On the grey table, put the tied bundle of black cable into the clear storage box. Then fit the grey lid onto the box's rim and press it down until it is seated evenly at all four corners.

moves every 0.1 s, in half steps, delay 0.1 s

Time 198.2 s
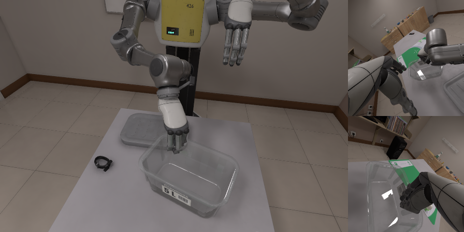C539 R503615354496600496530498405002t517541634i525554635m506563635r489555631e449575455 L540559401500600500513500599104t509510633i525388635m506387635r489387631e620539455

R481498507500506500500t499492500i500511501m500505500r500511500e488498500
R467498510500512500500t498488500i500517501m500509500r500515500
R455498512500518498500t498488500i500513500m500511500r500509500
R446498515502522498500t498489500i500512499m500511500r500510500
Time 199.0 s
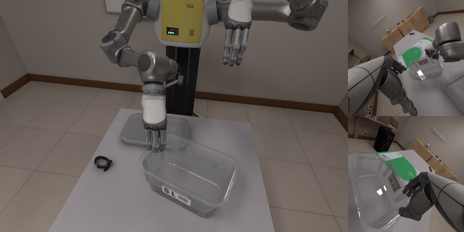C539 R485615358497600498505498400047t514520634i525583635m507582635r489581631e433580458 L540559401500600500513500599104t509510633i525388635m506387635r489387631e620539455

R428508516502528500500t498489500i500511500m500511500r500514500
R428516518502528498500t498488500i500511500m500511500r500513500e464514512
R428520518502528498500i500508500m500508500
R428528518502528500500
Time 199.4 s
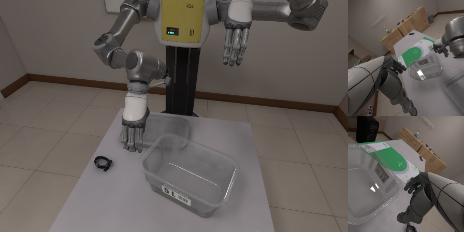C539 R470618362498600499485499401074t511506634i525596635m507596635r489597631e424584461 L540559401500600500513500599104t509510633i525388635m506387635r489387631e620539455

R428536518502528500500
R430542516500528500500
R432546516500528500500
R436550517502526498500
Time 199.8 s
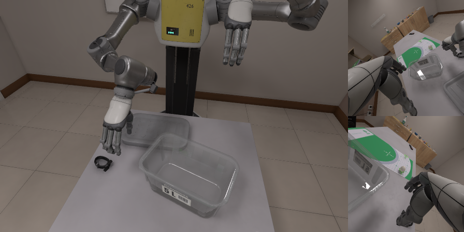C539 R456626365499600500465499406080t511502634i525599635m507599635r489599631e418591465 L540559401500600500513500599104t509510633i525388635m506387635r489387631e620539455

R436550517502526498500
R436550517500526500500e485522517
R436550517500526500500e486520515
R445550513500522500500e492520514
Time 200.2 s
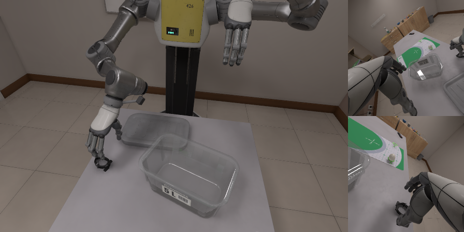C539 R444635368500600500449500414080t511503634i525599635m507599635r489599631e415595469 L540559401500600500513500599104t509510633i525388635m506387635r489387631e620539455

R459550511500516500500
R477544508500508500500
R491534506
R496522503
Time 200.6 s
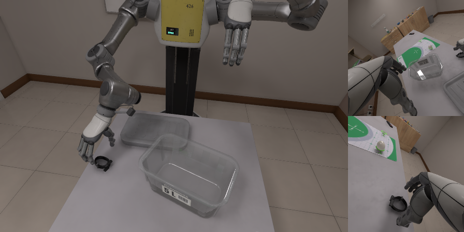C539 R435647370501600501439501421080t511503634i525599635m507599635r489599631e413600472 L540559401500600500513500599104t509510633i525388635m506387635r489387631e620539455

hold
R500500502
hold
hold
hold
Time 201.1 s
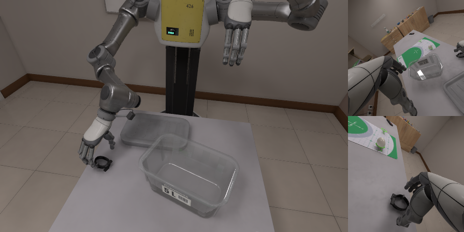C539 R435649370500600501439501420080t511503634i525599635m507599635r489599631e413601472 L540559401500600500513500599104t509510633i525388635m506387635r489387631e620539455

hold
hold
R502498502
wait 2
R498496502500502500500
R498498502i500498500m500499500r500499500
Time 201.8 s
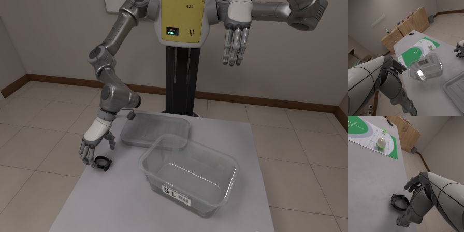C539 R435649370500600501439501421080t511503634i525599635m507599635r489599631e414601472 L540559401500600500513500599104t509510633i525388635m506387635r489387631e620539455

R498508502t501503500i500494500m500495500r500495500
R498520502
R498528500t501504500i500494500m500495500r500495500
R498530500t501504500i500494500m500495500r500495500
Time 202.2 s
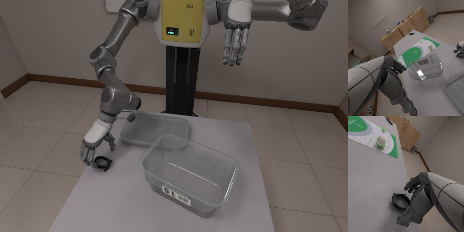C539 R435653369501600501439501421072t511505634i525593635m507594635r489594631e415602472 L540559401500600500513500599104t509510633i525388635m506387635r489387631e620539455

R496528501t501504500i500494500m500495500r500495500
R498522500t501504500i500495500m500495500r500495500
R498512502t501504500i500495500m500495500r500495500
Rt501504500i500495500m500495500r500495500
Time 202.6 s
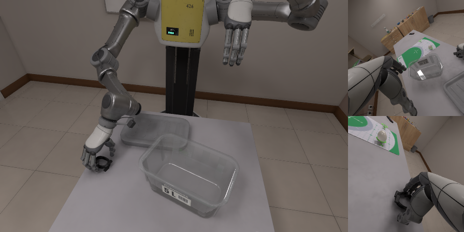C539 R435658369501600501439501421061t512510634i525586635m507588635r489588631e417604473 L540559401500600500513500599104t509510633i525388635m506387635r489387631e620539455

Rt501505500i500495500m500495500r500495500
R500498502t501505500i500495500m500495500r500495500
Rt501505500i500495500m500495500r500495500
Rt501505500i500495500m500495500r500495500
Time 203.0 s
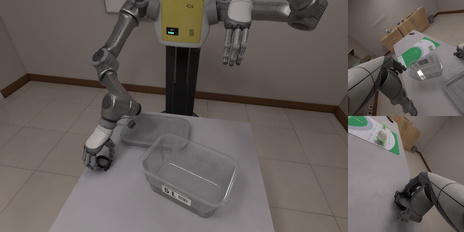C539 R435658369501600501439501421051t513515634i525581635m506583635r489583631e417604473 L540559401500600500513500599104t509510633i525388635m506387635r489387631e620539455

Rt501504500i500496500m500495500r500495500
Rt501504500i500495500m500495500r500495500
Rt500499500i500495500m500499500r500495500
Rt500503500i500499500m500499500r500495500
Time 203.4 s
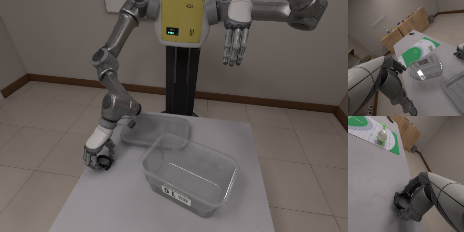C539 R435658369500600501439501421043t513518634i525576635m507578636r489577631e417604473 L540559401500600500513500599104t509510633i525388635m506387635r489387631e620539455

Rt501512498i499496499m500497499
Rt502521496i499493498m500495498
Rt502522496i499491498m500494498r500497499
Rt502521496i499488497m500492498r500496499
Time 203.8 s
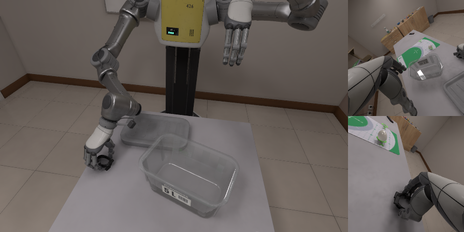C539 R435658369500600501439501421041t514520634i525576635m507578635r489574632e417604473 L540559401500600500513500599104t509510633i525388635m506387635r489387631e620539455

R498496502t501521496
R500480502t501521496
R502460502500498500500t501521496
R514438500500494500500t501521496e494472487
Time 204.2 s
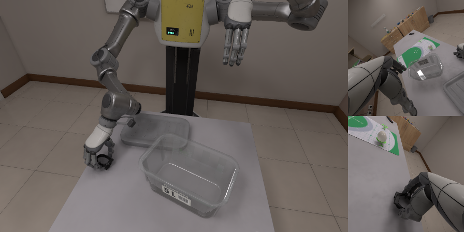C539 R435656369500600501439501421040t514520634i525575635m507577635r489573631e416603473 L540559401500600500513500599104t509510633i525388635m506387635r489387631e620539455

R526422498500492500500t501521496e495464483
R539410493500488500500t501521496
R549406492500484498500t501521496
R555406489498482498500t501521496
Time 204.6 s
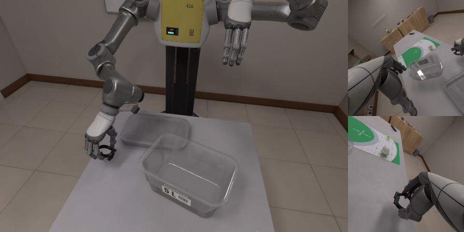C539 R443637367501600500446500416040t514520634i525575635m507577635r489573631e415595469 L540559401500600500513500599104t509510633i525388635m506387635r489387631e620539455

R557410488498482500500t501521495
R565418487498478500500t501521495
R575428485500474498500t501521496e535456470
R584444484498472498500t501521496e542460471
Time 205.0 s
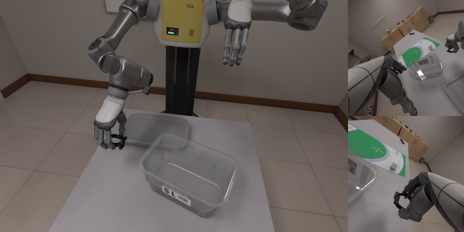C539 R454622364501600499458499409040t514520634i525575635m507577635r489573631e418589465 L540559401500600500513500599104t509510633i525388635m506387635r489387631e620539455

R594460480498470498500t501521496e553468475
R600478479496468499500t501521496e561480477
R602490481496466499500t501521496e563482479
R602498481496466499500t501521496e566482483
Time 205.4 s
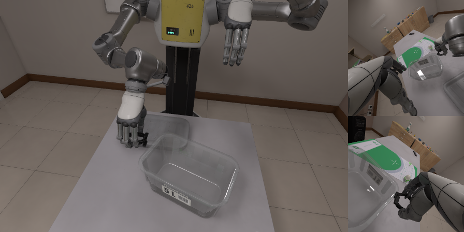C539 R475615359502600498479498402040t514520634i525575635m507577635r489573631e428582459 L540559401500600500513500599104t509510633i525388635m506387635r489387631e620539455

R600498479496468499500t501521496
R594498482496470499500t501521496
R586498483496472499500t501521496
R567498487496478499500t501521496
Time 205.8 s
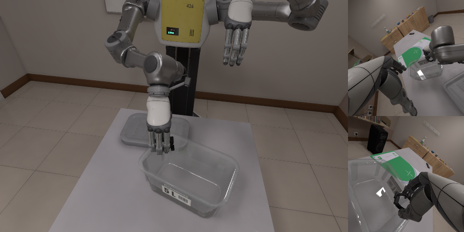C539 R498615354502600497505497400040t514520634i525575635m507577635r489573631e446577455 L540559401500600500513500599104t509510633i525388635m506387635r489387631e620539455

R543498493498484498500t501521496
R520498499t501521496
R504496501498498498500t501521496
Rt501521496
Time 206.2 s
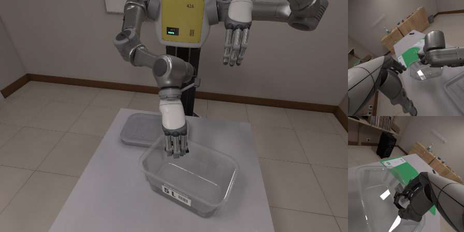C539 R504615352503600496512496401040t514520634i525575635m507577635r489573631e451575455 L540559401500600500513500599104t509510633i525388635m506387635r489387631e620539455

Rt501521496
Rt501521496
Rt501521496
Rt501521496
R497498505t501521496
Rt501521496
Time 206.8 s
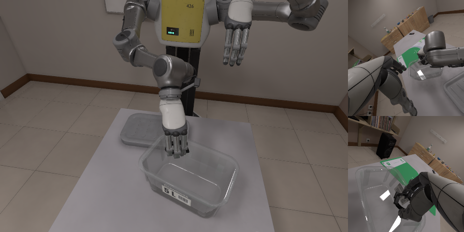C539 R504615352503600495512495401040t514520634i525575635m507577635r489573631e451576455 L540559401500600500513500599104t509510633i525388635m506387635r489387631e620539455

R497498505t500521496
Rt500521496
Rt500521496
R499508504t500522496
R498528502t500522496
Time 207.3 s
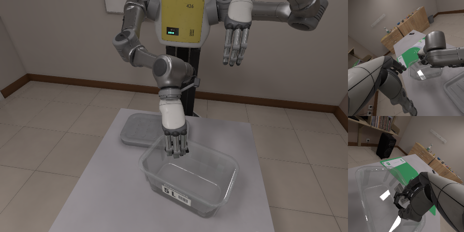C539 R504616352503600495512495401040t514520634i525575635m507577635r489573631e451576455 L540559401500600500513500599104t509510633i525388635m506387635r489387631e620539455

R496552503t500521496
R497576505t500521495m499494498
R497592505t500521495
R499598504t500521496
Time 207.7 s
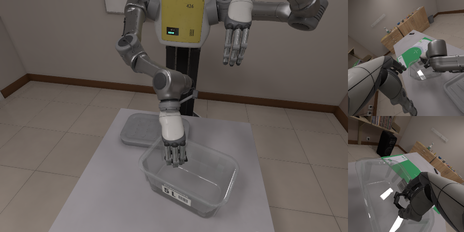C539 R504631352503600496512496401040t514520634i525575635m506577635r489573631e454583457 L540559401500600500513500599104t509510633i525388635m506387635r489387631e620539455

R499594504t500521496
R499586504t500521496
R499568504t500521496
R499548504t500521496
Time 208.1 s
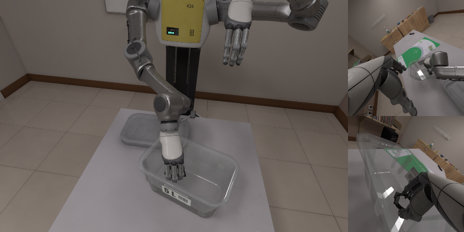C539 R504649352503600496512496401040t514520634i525575635m506577635r489573631e462589460 L540559401500600500513500599104t509510633i525388635m506387635r489387631e620539455

R497528507t500521496
R497510507t500521496
Rt500521496
Rt500521496
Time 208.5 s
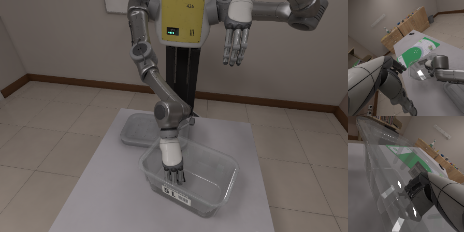C539 R504654352503600496512495401040t514520634i525575635m506577635r489573631e466590461 L540559401500600500513500599104t509510633i525388635m506387635r489387631e620539455

Rt500521496
Rt500521496
Rt499521496
R498496511t499521496
Rt499521496
Rt499521496
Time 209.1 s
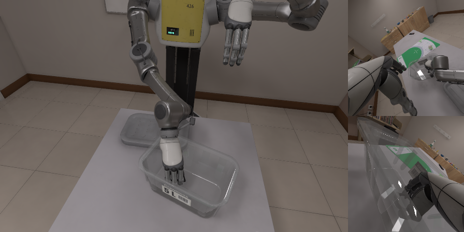C539 R504654352503600496512495401040t514520634i525575635m506577635r489573631e465590461 L540559401500600500513500599104t509510633i525388635m506387635r489387631e620539455

R497494507t499521496m500494499
Rt499521496
Rt499517497i499491498m500495499 Lt500499500i500501500m500501500r500501500
Rt500507499i500497499m500498499r500499500 Lt501495501i500505501m500505500r500505500
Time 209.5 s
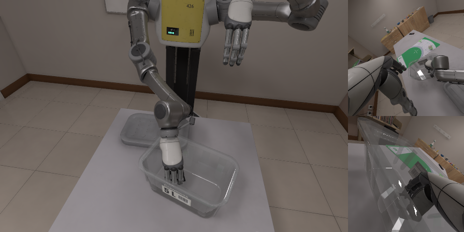C539 R504654352503600495512495401040t514520634i525575635m506577636r489573631e464591461 L540559401500600500513500599104t509510633i525388635m506388635r489387631e620539455

Rt500499500i500501500m500500499r500501500 Lt501492501i500508501m500508500r500508500
Rm500501500 Lt502490500i500510500m500510500r500510500
Ri500501500m500501500r500501500 Lt502490500i500510500m500511500r500511500
Rt500499500i500501500m500501500r500501500 Lt502491500i500510500m500511500r500511500
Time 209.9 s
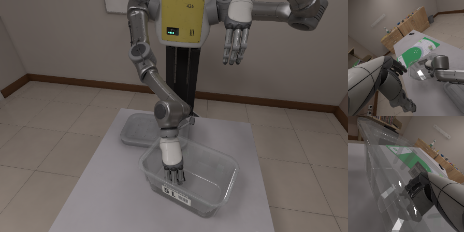C539 R504654352503600495512495401044t513518634i525577635m506578635r489574632e464591461 L540559401500600500513500599083t511498634i525400636m506398635r489398631e620539455

Rt500498500i500503500m500503500r500503500 Lt502491500i500510500m500511500r500511500
Rt499495500i500507500m500507500r500508500 Lt502490500i500510500m500511500r500511500
Rt499497500i500508500r500510500 Lt502489500i500510500m500511500r500511500
Rt500499500r500509500 Lt502490500i500510500m500511500r500511500
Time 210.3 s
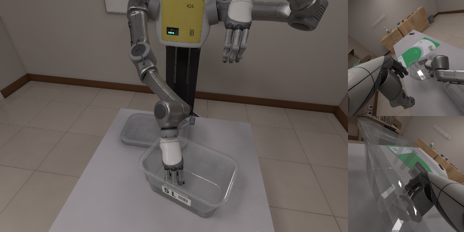C539 R504653352503600495512495401052t513515634i525581635m506583635r489579632e464591461 L540559401500600500513500599062t512489634i525411636m506411635r489410631e620539455

Rt500502500 Lt502490500i500511500m500511500r500511500
Lt501491500i500506499m500505500r500505500
Lt501493500i500506500m500505500r500505500
Lt500498500i500504500m500503500r500503500
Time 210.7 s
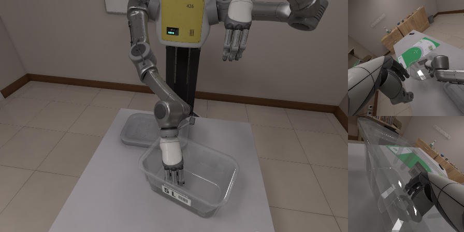C539 R504653352503600495512495401054t513516634i525585635m506586635r489586632e464591461 L540559401500600500513500599038t514476634i525422635m506422635r489422631e620539455

Lt500501500i501500500m500501500
Lt500496499i500503499m500502499
Lt500500501i500501500m500501500
Lt500499500i500501500m500501500
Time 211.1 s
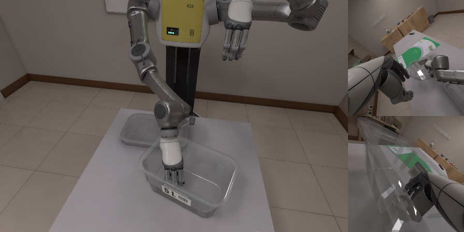C539 R504653352503600495512495401054t513516634i525585635m506586635r489586632e464591461 L540559401500600500513500599033t514474634i525425635m506425635r489424631e620539455

Lt500495499i500503500m500502500
Lt500499500i499500500m501500500
R497494507 Li500499500m501500500
R497478507e489490494 L497508505i500498500m500499500
R497458507 L495520507498498502500
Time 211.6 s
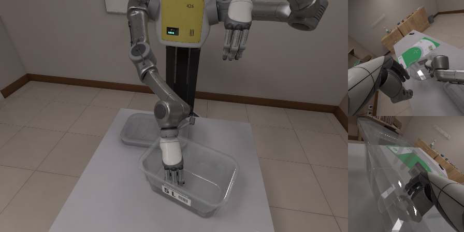C539 R504653352503600495512495401054t513516634i525585635m506586635r489586632e462590460 L540559401500600500513500599032t515473634i525425635m507425635r489424631e620540455

R497432507 L491532510
R499414506 L490542510498498502500
R497402505 L488554512496496503500
R497398505 L488562514497496505500
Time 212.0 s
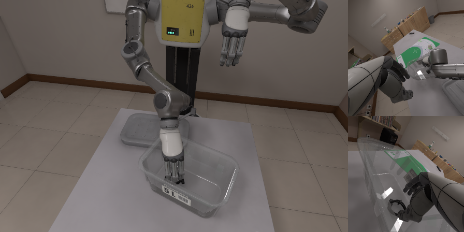C539 R504638353503600495512495401054t513516634i525585635m506586635r489586632e454586458 L539567402498600499511501599033t515474634i525425635m506425635r489424631e621544456

R497398507 L488568514497496505500
R492402512e476456488 L486570515497496505500
R470426536500504498500 L486570515497496505500
R444456562499510496500 L484568513497496505500
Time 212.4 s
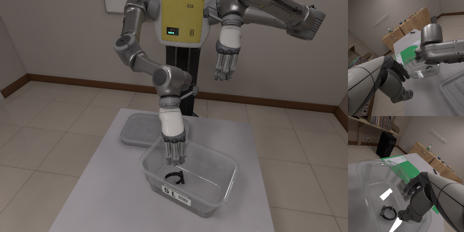C539 R503618354503600495512494401054t513516634i525586635m506586635r489586632e445580456 L537582405495600496508504600033t515474634i525425635m506425635r489424631e623552456

R426484578499514494500 L484568515497496505500
R423498582499514494500 L484568515497496505500
R425514584499512494500 L488570514495496505500
R427522583499512494500e413550549 L488570514495496505500
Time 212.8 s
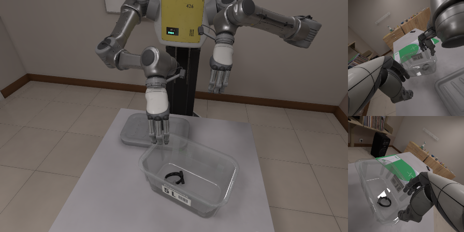C539 R488615370507599491502491400054t513516634i525586635m506586635r489586632e422591464 L533597407492599494505506600033t515474634i525425635m506425635r489424631e624560457

R429534581501512494500e418548555 L488570514497496505500
R428540579501512496500 L486568513497496505500
R430546577499512496500 L486570513497496505500e495556505
R430548577499514496500 L486570515497496505500
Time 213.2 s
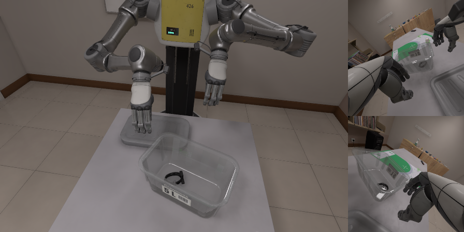C539 R474622386510599488493489401054t513516634i525586635m506586635r489586632e406602477 L531612409488599491502509600033t515474634i525425635m506425635r489424631e623570458

R432552576499514494500 L488570514497496505500
R432550576499512494500 L488570514495496505500
R432550576499512496500 L488570514495496505500
R432550576499512496500e446530586 L488568514497496505500
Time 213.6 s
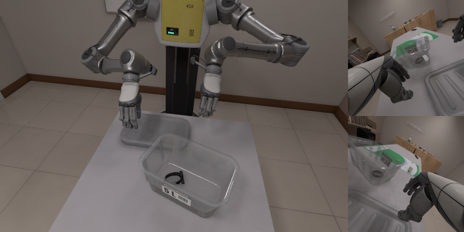C539 R460632402512598485483487402054t513516634i525586635m506586635r489586632e393612495 L528627412485598488499512599033t515474634i525425635m506425635r489424631e622581460

R434552576499512496500e448526590 L488566512497496505500
R434550576499512496500e453524595 L488564512497496505500
R439546571499512494500e459520592 L490556512497496505500
R444542564497510496500 L491546510
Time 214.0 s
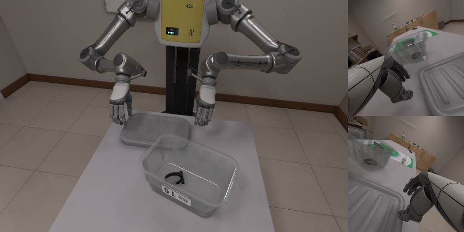C539 R446642418514597482474487404054t513516634i525586635m506586635r489586632e383617515 L526641414482597486495513599033t515474634i525425635m506425635r489424631e620590463

R456532550498508498500 L493534509496498503500
R470522536500506498500 L497524507
R485512519 L501512504
R495504507 L500504502
